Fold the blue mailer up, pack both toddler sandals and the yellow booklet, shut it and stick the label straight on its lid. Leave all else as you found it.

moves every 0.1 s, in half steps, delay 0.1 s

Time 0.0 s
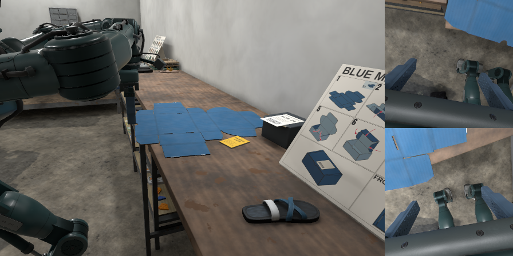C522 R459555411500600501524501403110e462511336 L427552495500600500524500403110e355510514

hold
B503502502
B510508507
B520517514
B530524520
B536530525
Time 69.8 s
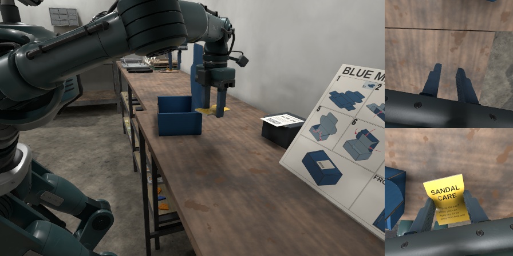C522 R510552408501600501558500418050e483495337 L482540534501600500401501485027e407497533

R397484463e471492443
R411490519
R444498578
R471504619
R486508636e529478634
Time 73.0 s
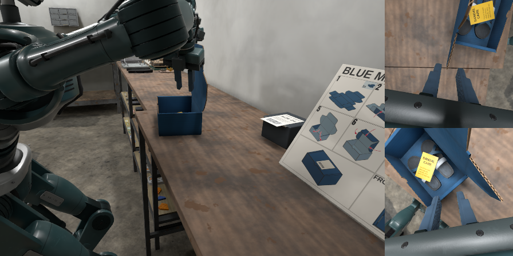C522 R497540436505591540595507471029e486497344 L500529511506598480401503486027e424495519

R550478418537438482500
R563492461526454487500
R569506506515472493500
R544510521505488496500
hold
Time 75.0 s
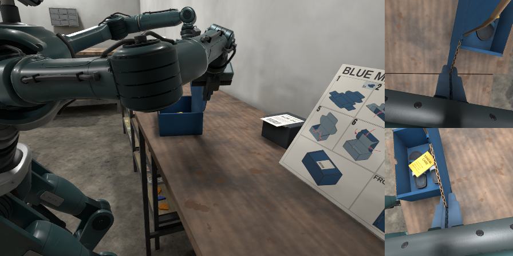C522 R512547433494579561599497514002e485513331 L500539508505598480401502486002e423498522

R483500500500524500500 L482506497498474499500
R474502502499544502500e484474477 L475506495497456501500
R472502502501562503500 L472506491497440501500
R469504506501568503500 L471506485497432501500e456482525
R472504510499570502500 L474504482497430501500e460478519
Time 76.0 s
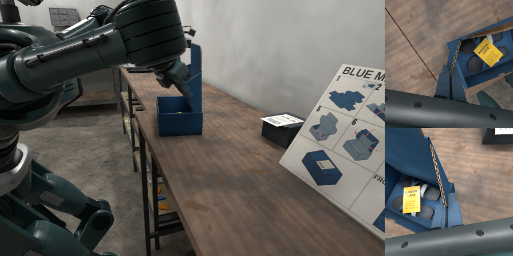C522 R498547438555576534553499415002e487497347 L488540499523597494472501404002e406489530

R486504534500578500500 L492504463497422498500e506468477
R487504530501566496500 L494506467497432493500e505472479
R486510520502544487500 L489512478499454484500
R484516509503520475500 L482518487501480474500
R483524500502504465500 L475526495503496463500
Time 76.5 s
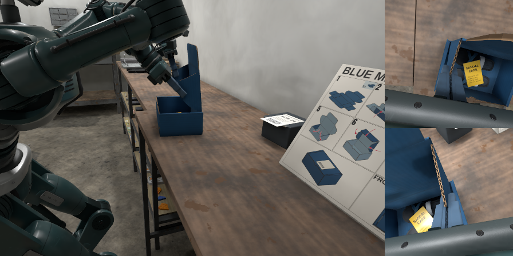C522 R495548445571570505505502400002e486492374 L486541492532595507523499403002e406483527

R482528497502498458500e485498560 L469532496505504457500
R483528496500496458500e475486568 L471534497505506457500
R488524496499498466500e467480569 L476530496504506466500
R494518498498498479500e477488547 L486520495502504480500
R498508499e490496518
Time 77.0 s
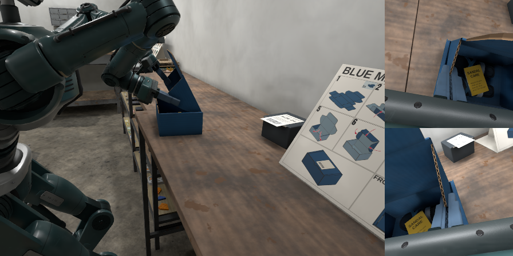C522 R491555444591540509508505400002e481490390 L479548492564576512521498402002e393487535

hold
hold
L499502497496504502519
hold
L501502498
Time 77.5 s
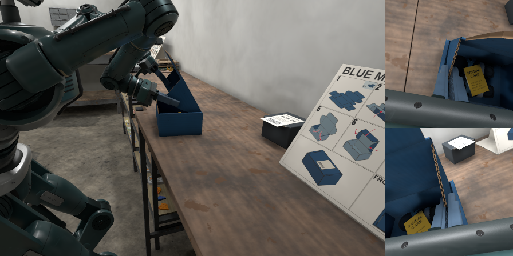C522 R490555444592539510509505401002e480490392 L479549491565575511520497402010e392488536

hold
L500500500500500500500
L475472497e477486499
L441432491e439476504
R501502496494496498500 L417404486e417478504
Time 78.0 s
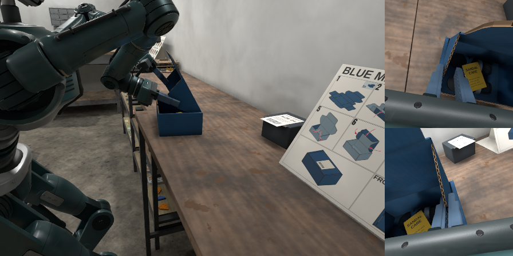C522 R491555444591539509509504400002e480489392 L473542490565575510520496402021e385486537

R501502491494486498500 L411400485502500501540e416484503
R502502487493482500500 L423400481510520507540e431488498
R502500487493484500500 L442402475522548518540e456486494
R503502492496488499500 L490422469530566523540e510472482
R502502497 L542448464535574527540e565458469
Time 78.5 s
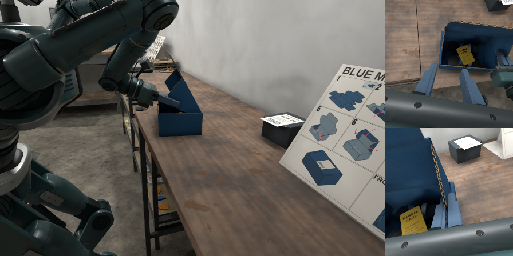C522 R491555441590539519522497402002e480486386 L457517484559581502490510401050e372481535

L574466463537576528536e596456459
L577472466535578527500e604466455
L576472467535578524500e607474447
L578472469535576524500e608480436
L585470469535576524500e613486420
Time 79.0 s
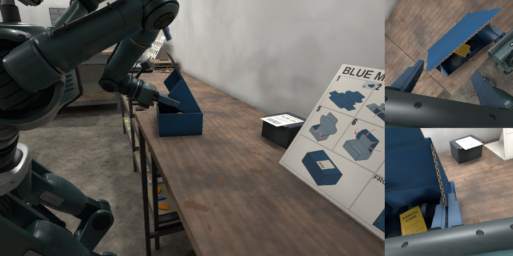C522 R491555441590539520522497403002e480486386 L477508474534594497424526440086e400472522

L592472469535574524500e613492403
L583506475526556518500
L566558485516532509500
L530570499506514502500
L488546499
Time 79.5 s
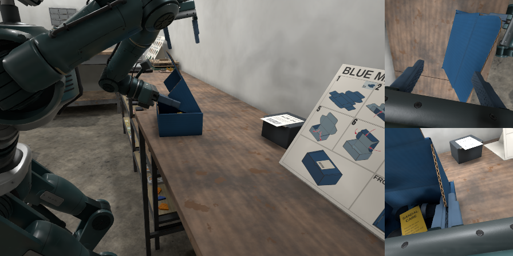C522 R491555441590539520522497403002e480486386 L494513468519598503403519483086e421474506

L465528495
L461532493e476496525
L467546494498500506500
L476558496499500516500
L482566497497500525500
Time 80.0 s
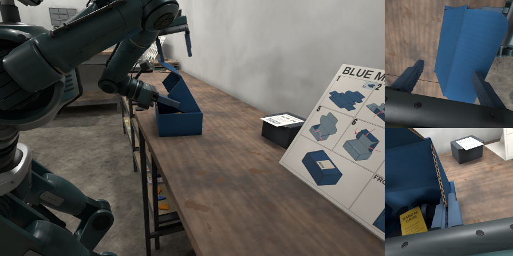C522 R491555441590538521523498403002e480487387 L486525467516599503403516483085e419478512

L484570499494500530493
L490568500494500533500e533534491
L502560501496500531478
L506548502499500516500
L509534501501498496481
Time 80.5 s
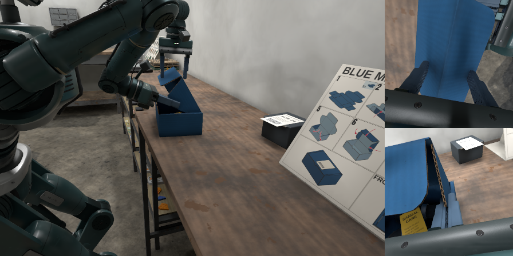C522 R491555441590538520523498403002e480487386 L485539467492600498402492483062e427486510

L508528503504498481500
L508528503505500475490
L511528505506502470490
L509526504505502472494e478492518
L508524503504500481500
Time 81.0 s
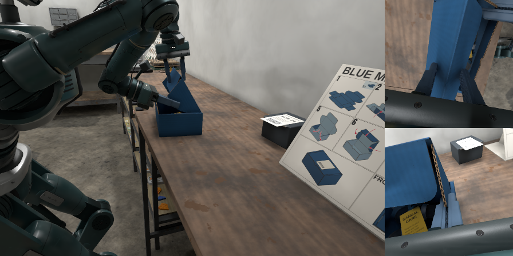C522 R491555441590538520523498403002e480487387 L488541467517599503403517483038e423484514

hold
hold
hold
R502500501499502502511
R499500502
R482500497
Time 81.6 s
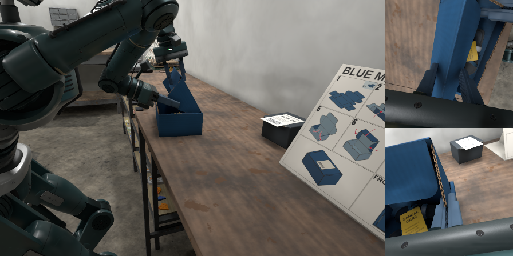C522 R491555441590538520522498402008e480487387 L489542467523597504404523483038e420483515

R464502492498498503500
R455506491498492506500
R462512488498486511487 L502510501500500500497
R493522483496476519500e514490437 L503506499502500494509
R520528478495470525500e521488393 L499504497504498488500
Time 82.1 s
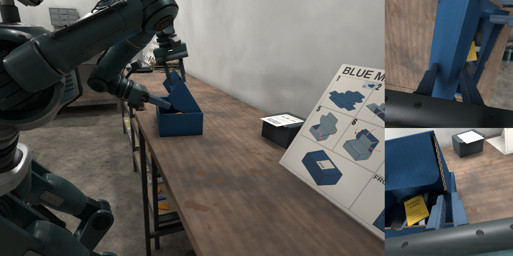C522 R482557439586544526530498405006e481486383 L489543467524597504405525483036e420483516

R520524482497478518500e515496418 L493508495504498481500
R506514495 L488514496504500473500
R499508502 L481520499503500471500
L482522497506500470500
L483524496506500470500
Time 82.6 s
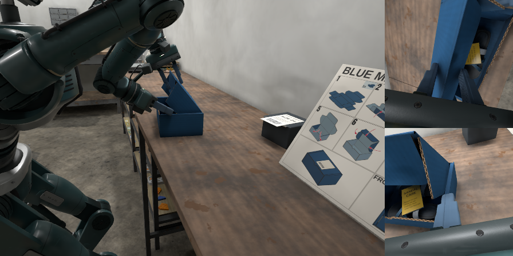C522 R485560436577552536542500409000e483486372 L486546467545589508413546483038e415480519

L483524496505502472500e488494504
L491516496501502484500e493494500
hold
hold
hold
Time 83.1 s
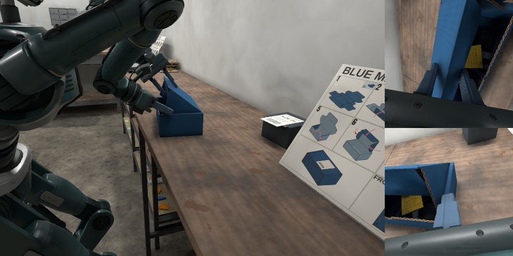C522 R485560436577552536542500409000e483486372 L484549466559580511422561485038e413479519

L497514498503500485500
L493526495505500472504
L491532496505500472500
L491530496503502482525
L489520498497500518500e507526515
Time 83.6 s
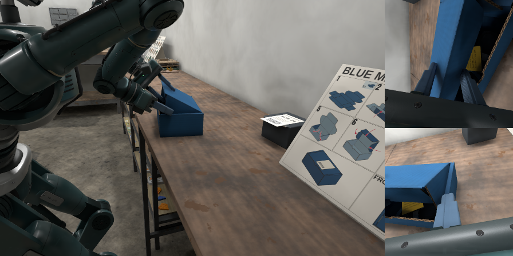C522 R485560436578552536542500409000e483486372 L481555465573567513434574488052e416483519

R504506498498500503514 L491504499492498550500e499528523
R522486482493498500500 L490498500488498567500e501520513
R547464464487496494500 L487500498487500571497
R577458463470486480500 L483502496488502567500
R598470471453478465500e497498430 L479508495489502558500
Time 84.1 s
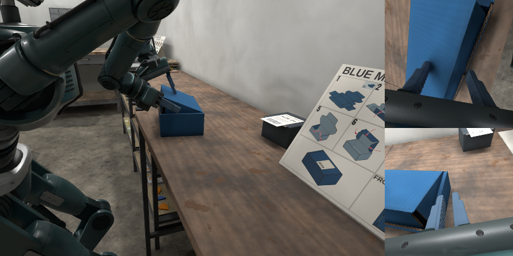C522 R495554430579551534546487412014e481481360 L477555465527596506406528482064e419488521

R605478478444474459500e513532436 L483516496491500545500
R600486479441472459500e518548439 L489522498493500534500
R590486482439470458500e514550444 L494526498495500521500
R586486484440470456500e510552446 L497528501498500511503
R588484485442472457500e506554446 L498524499
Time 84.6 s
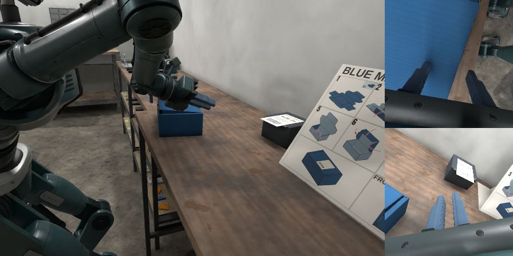C522 R521549425588534533547428449014e484492343 L475561464501600500402501482064e424493519

R591484485442472457500e502552448 L500516500
R595484485440470456500e499554448 L500510500
R600488486442472457500e499558453
R587506490457478468500e500554468
R567524495475486480500e505552486
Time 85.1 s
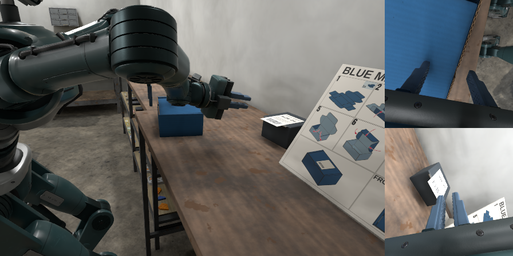C522 R547547421589519541520402502014e484506331 L475562464501600500402501482067e424494519

R536522501487494491500e505534496
hold
R501500503
hold
R502504501502498501520
R505522503 L500496500
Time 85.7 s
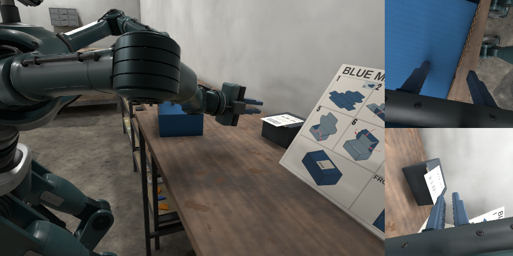C522 R551549421589518542516402508015e485511331 L475562464501600500402501482067e424494519

R513542506503496499500 L500484500
R519552511 L502472501
R524552511 L504464501500502500461
R529538518e514520532 L512462501
R538522519501500498482e513512534 L521464498
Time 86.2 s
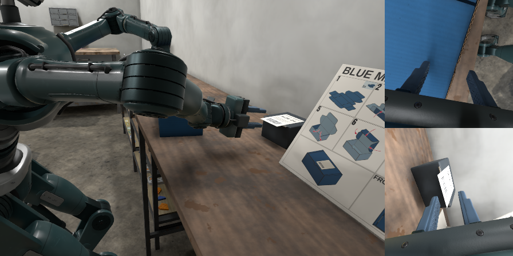C522 R555560423588517544515401507034e487518334 L475557464500600500402500482064e424492518

R540508520e512508532 L530468499
R535504517501500498468e510506528 L534474499501502498500
R522498510 L536476501
L537478499
L537480499500502500500
